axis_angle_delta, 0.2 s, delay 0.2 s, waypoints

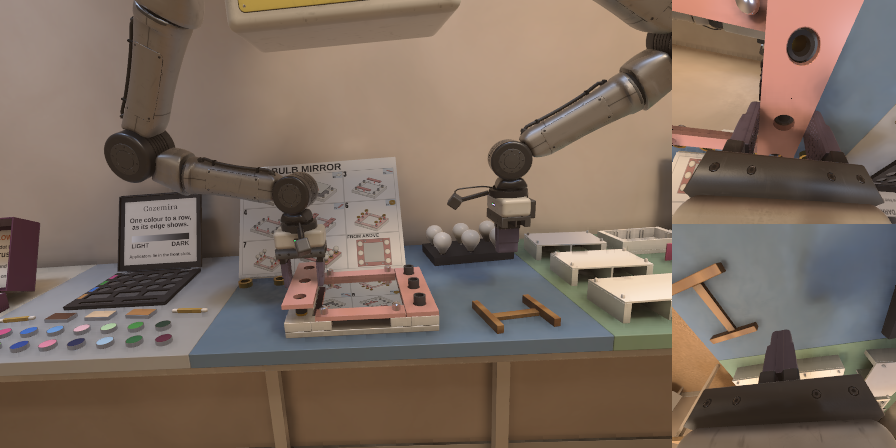R 147 -292 98, 0 1 -100, 100 0 0, 0. L 102 115 69, -1 0 -100, -1 100 0, 54. Base. Camera -645 -13 361, 97 7 -24, 6 -100 -8

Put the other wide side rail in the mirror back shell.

right position: 0.0 0.0 0.0
left position: 0.0 0.0 -0.3; rotation: -0.11 0.04 0.99 0.5; gripper: 4.4
base: 0.0 0.0 0.0
